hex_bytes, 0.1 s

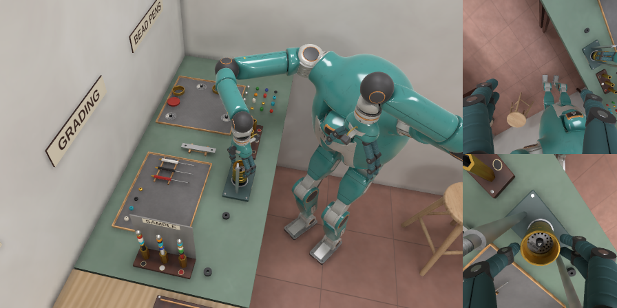R 51 1122 921, 0 100 0, 63 0 -77, 63, tips 0 -41 145, 12 39 146, -12 39 146. L 335 777 679, 0 100 0, -65 0 76, 126, tips 0 75 145, 12 -74 147, -12 -74 147. Base. Camera 1222, 1 75 66, 100 -2 0

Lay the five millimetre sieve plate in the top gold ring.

8058037AC8008008007E9800800800800800800800800800800800800800800800000800800800800800800800800800800800800
